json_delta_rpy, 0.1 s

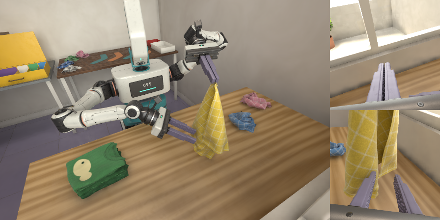R 568 41 974, 48 74 -47, 84 -54 0, 42. L 560 121 1203, 90 -23 -37, -24 -97 0, 2. Base. Camera 960 -233 1450, -75 31 -59, 42 91 -6

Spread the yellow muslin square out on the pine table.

{"right": {"position": {"x": 1.3, "y": 0.8, "z": 2.8}}, "left": {"grip": 0.00}}
